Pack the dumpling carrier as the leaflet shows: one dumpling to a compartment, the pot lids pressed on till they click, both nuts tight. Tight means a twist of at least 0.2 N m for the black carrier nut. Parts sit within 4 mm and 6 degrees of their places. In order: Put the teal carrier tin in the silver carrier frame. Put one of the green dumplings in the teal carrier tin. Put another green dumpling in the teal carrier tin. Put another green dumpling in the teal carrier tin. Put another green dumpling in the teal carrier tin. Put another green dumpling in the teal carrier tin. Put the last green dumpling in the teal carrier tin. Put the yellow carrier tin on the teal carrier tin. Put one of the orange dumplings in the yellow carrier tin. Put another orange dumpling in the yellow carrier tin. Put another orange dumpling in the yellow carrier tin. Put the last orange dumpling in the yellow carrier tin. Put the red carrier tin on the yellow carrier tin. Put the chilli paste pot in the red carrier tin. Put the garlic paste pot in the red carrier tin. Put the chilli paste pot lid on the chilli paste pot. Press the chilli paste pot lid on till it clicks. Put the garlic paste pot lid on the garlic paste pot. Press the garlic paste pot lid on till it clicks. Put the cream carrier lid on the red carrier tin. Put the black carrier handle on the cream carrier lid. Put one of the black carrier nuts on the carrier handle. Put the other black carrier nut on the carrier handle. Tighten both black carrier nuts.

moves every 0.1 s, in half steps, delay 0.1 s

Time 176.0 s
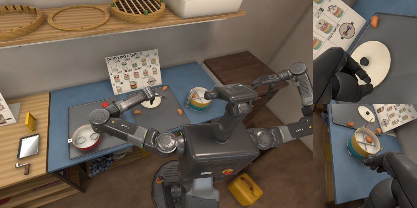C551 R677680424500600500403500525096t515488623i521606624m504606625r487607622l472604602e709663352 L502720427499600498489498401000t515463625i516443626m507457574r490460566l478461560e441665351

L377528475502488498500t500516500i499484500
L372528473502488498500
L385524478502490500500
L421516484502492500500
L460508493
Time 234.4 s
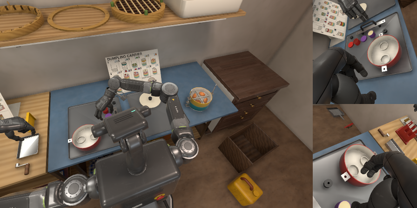C551 R430707385498600498424497435056t515513624i524582625m506584626r490540566l479539559e524662397 L354680336500600500424500434019t515477624i515430625m506456574r490460566l478460559e357665259

R391554426502548498500t500499500i500499500r500500501l500500501e406484467
R408546437502542498500m500499500e416490466
R431534453502532500500i500501500e430500469
R462520473502518500500e461510481
R487506491502508502500
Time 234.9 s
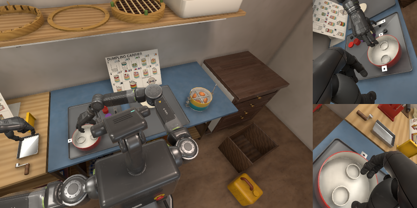C551 R406719369501600499406501466053t515513624i524581625m506582625r490540566l478539560e505660390 L354680336500600500424500434019t515477624i515430625m506456574r490460566l478460559e357665259

hold
hold
R502498498
R496514496e490520497
R486542493500498500500e480556493
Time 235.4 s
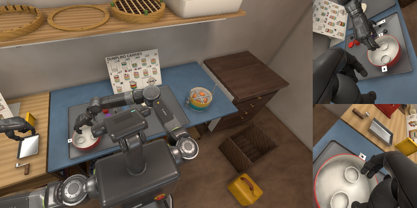C551 R404720368500600500405500469054t515513624i524581625m506582625r490540566l478539560e503661390 L355680336500600500424500434019t515477624i515430625m506456574r490460566l478460559e357665259

R481572491500496500500e473588486
R481584491500496500500e475598480
R486580493502496500500e483582481
R494566494e489562483
R500538498e495528492
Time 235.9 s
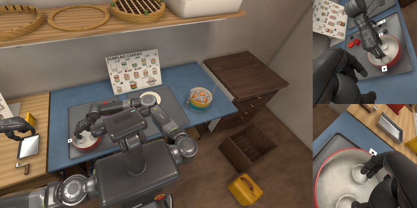C551 R400736366501600500406500467054t515513624i524581625m506582625r490540566l478539560e499679387 L354680336500600500425500434019t515477624i515430625m506456574r490460566l478460559e357665259

R504516498e498512496
Re498502498
hold
hold
Rt500503500i500497500m500497500
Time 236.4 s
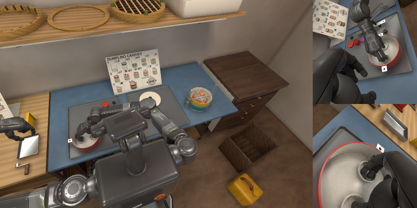C551 R400741366500600501406500466054t515513624i524582625m506582625r490540566l478539560e499683386 L354680336500600500424500434019t515477624i515430625m506456574r490460566l478460559e357665259

Rt500505500i500495500m500495500
hold
Rt500504500i500495500m500495500
Rt500504500i500495500m500495500
Rt500504500i500495500m500495500
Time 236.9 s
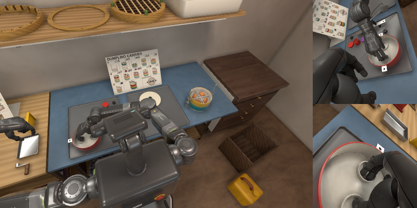C551 R400741366500600500406500466044t515517624i524577625m506576625r490540566l478539560e499683386 L354680336500600500424500434019t515477624i515430625m506456574r490460566l478460559e357665259

Rt500504500i500495500m500495500
Rt500504500i500495500m500501500
Rt500504500i500495500m500501500
Rt500504500i500499500
Rt500501500i500498500m500499500
Rt501508499i499494499m500495499r500500498l500500499
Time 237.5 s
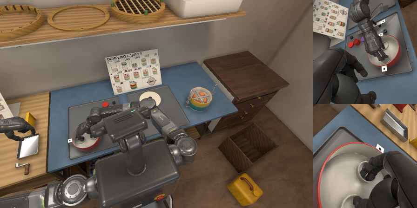C551 R400741366500600500406500466037t515522624i524573626m506574625r490540566l478539560e499683386 L354680336500600500424500434019t515477624i515430625m506456574r490460566l478460559e357665259

Rt501517496i499489498m500491498r500500497l501500497
Rt502522494i498487497m500489497
R502500500500500500500r500500497l501501497
Rt502522494i499486497m499489497r500500497l501500497
Ri499487497r500500497l500500498
Rr500500497l500500498
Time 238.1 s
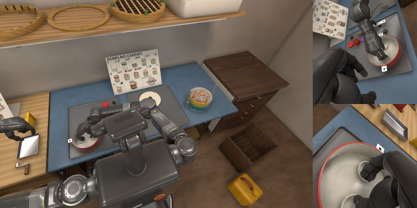C551 R400741366500600500406500466032t515524624i523571625m507571625r490540562l479540556e499683386 L354680336500600500424500434019t515477624i515430625m506456574r490460566l478460559e357665259

hold
Rr500501497l500501498
R504488500
R504464500
R512430503500506500500t501519495i499489498m500491497r499501498l500501498
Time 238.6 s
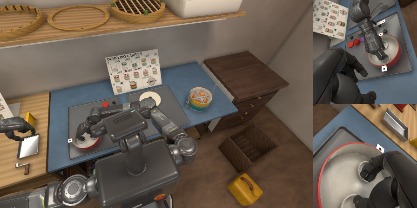C551 R400740366500600500406500466032t515524624i523571625m506571625r491541558l479540553e499683386 L354680336500600500424500434019t515477624i515430625m506456574r490460566l478460559e357665259

R529402508500514500500t501521494i499488497m500490497
R559402518500526500500t501523493r499501499e559426538
R590424529500540500500r500502499e585428544
R610450536500550500500m499489496e603440542
R617464539498554500500e606452532
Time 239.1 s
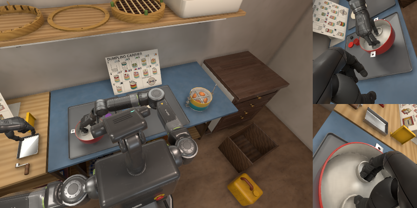C551 R412722371500600501401500487032t514524624i524571625m507571625r490542556l478541551e510669393 L354680336500600500424500434019t515477624i515430625m506456574r490460566l478460559e357665259

R619470541498556500500
R619472541500556500500
R619472541500556498500t503522493
R619470541500556498500
R619472541498556498500e599476495
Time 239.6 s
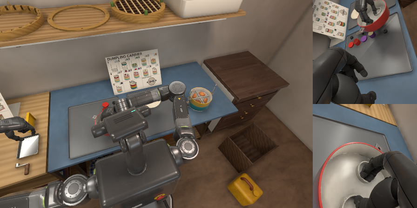C551 R441715381500600500406499533032t514524624i524570625m507571625r490543556l478541551e537661399 L354680336500600500425500434019t515477624i515430625m506456574r490460566l478460559e357665259

R619472541500556498500e595476489
R619472541500556498500e590478482
R617470541500556498500e590482479
R619472541500556498500e590488475
R621472541500556498500e589486468 Le500500500
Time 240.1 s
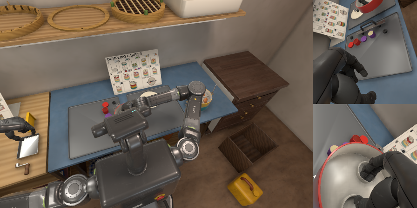C551 R469708391499600500431499573032t515524624i524570625m507571625r490543556l478541551e561656396 L354680336500600500424500434019t515477624i515430625m506456574r490460566l478460559e357665259

R623474541498556498500e587488462
R621468543500556498500
R621474541498556498500
R621472543500558498500
R619472543498556498500
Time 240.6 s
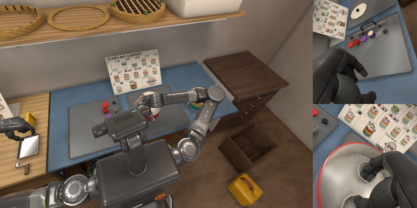C551 R498702401499600500472500596032t515524624i524570625m507571625r490543556l478541551e583654386 L355680336500600500424500434019t515477624i515430625m506456574r490460566l478460559e357665259

R621472543498556498500e564502449
R621472543498556498500e558506450
R621472543500558498500e552506452
R621474543500558498500
R619472543498556498500
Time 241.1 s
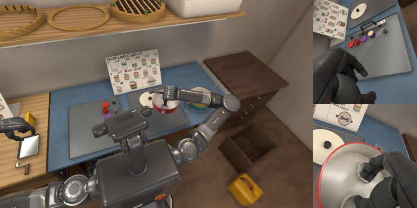C551 R527695411499600500520500598032t515524624i524570625m507571625r490543556l478541551e599656374 L355680336500600500424500434019t515477624i515430625m506456574r490460566l478460559e357665259

R621472543498556498500
R621472543498556498500
R621472543500556498500
R619472543500556498500
R619472543500558498500
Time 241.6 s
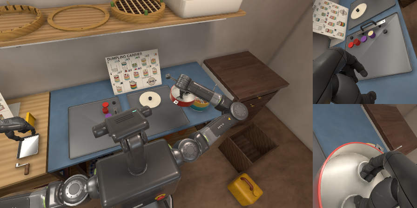C551 R556689421499600500562500579032t515524624i524570625m507571625r490543556l478541551e607660365 L355680336500600500425500434019t515477624i515430625m506456574r490460566l478460559e357665259

R619472541500556498500e505496488
R619472541500556500500e503482490
R619470543500556500500e498468494
R604488536498550498500e496470498
R572518525500536498500
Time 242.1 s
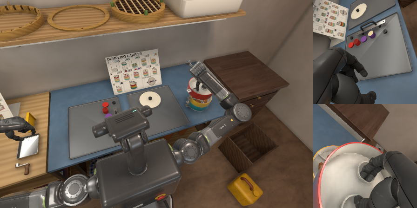C551 R585683431499600500591501542032t515524624i524570625m507571625r490543556l478541551e609658362 L355679336500600500424500434019t515477624i515430625m506456574r490460566l478460559e357664259

R541532515500520498500
R516522507
hold
hold
hold
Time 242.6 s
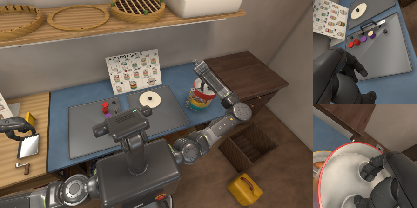C551 R592687434500600500595500530032t515524624i524570625m507571625r490543556l478541551e609657361 L355680336500600500425500434019t515477624i515430625m506456574r490460566l478460559e357665259

hold
hold
hold
R498498502
hold
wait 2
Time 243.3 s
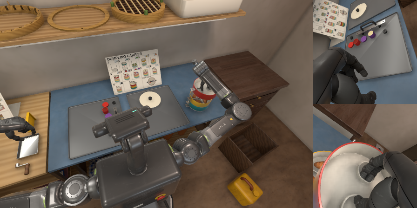C551 R592687434500600500595500530032t515524624i524570625m507571625r490543556l478541551e609657362 L355680336500600500424500434019t515477624i515430625m506456574r490460566l478460559e357665259

R510496529502500500500t503522494m499489496
R520498558
R526518580502502498500
R526542580
R520562556500502498500
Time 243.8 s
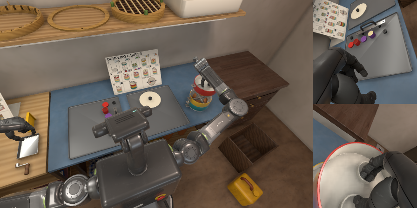C551 R596689445500600501596500529032t515523624i523570625m506571625r490543556l478541551e606655366 L355680336500600500424500434019t515477624i515430625m506456574r490460566l478460559e357665259

R510564525498500498500
R502544504498500498500
R500516498
hold
hold
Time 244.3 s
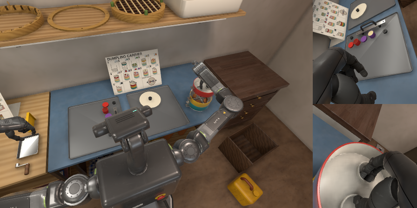C551 R598700451501600499596499529032t516523624i523570625m506570625r490543556l478541551e603656370 L355680336500600500424500434019t515477624i515430625m506456574r490460566l478460559e357665259

hold
R500498500502500500500
R500500498506496502500
R500504498506496502500
R500506498502498500500
R500506500498500500500
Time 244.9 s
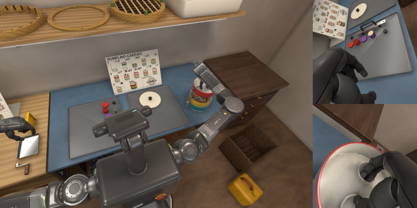C551 R598701451500600502595499531032t516523624i523570625m506570625r490543556l478541551e604657369 L355680336500600500424500434019t515477624i515430625m506456574r490460566l478460559e357665259

R498506500
R498508500
R500508498
R500504498
R500500498
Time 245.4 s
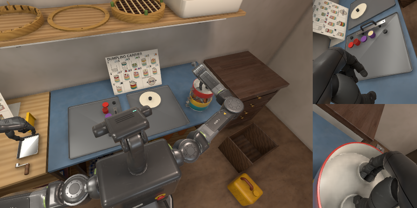C551 R597703451500600501595499531032t516523624i523570625m506570625r490543556l478541551e604657369 L355680336500600500424500434019t515477624i515430625m506456574r490460566l478460559e357665259

hold
Rt501523494i500489498m499490497
hold
hold
R500500498
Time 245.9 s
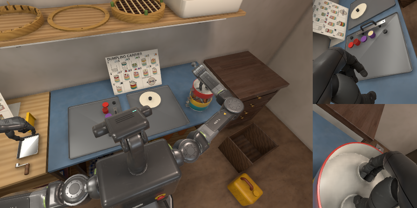C551 R597704451500600501595499531032t515524624i524571626m506571625r490543556l478541551e604658369 L355680336500600500424500434019t515477624i515430625m506456574r490460566l478460559e357665259

R500502498
R500506498
R500506500
R500508500
R500508500
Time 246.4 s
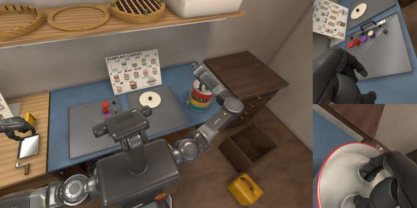C551 R598705451500600501595499530032t515524624i524571626m506571625r490543556l478541551e604658369 L355680336500600500424500434019t515477624i515430625m506456574r490460566l478460559e357665259

R500508498
R500508498e500496498
R500508498
R498508500
R498510500
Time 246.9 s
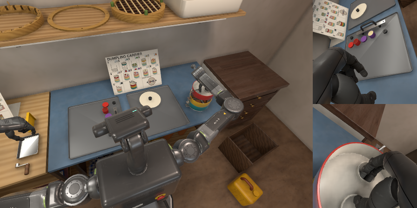C551 R598708451500600501595499530032t515524624i524571626m506571625r490543556l478541551e604658369 L355680336500600500424500434019t515477624i515430625m506456574r490460566l478460559e357665259

R500508500
R500496500
hold
R500496500
hold
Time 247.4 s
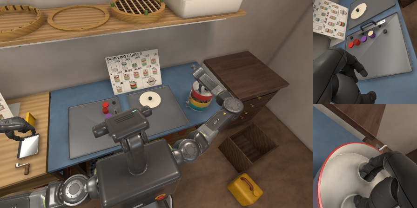C551 R597709451500600501595500530032t515524624i524571626m506571626r490543556l478541551e604658369 L355680336500600500424500434019t515477624i515430625m506456574r490460566l478460559e357665259

hold
hold
R500496502500500498500
R500496504500502498500
R502496502
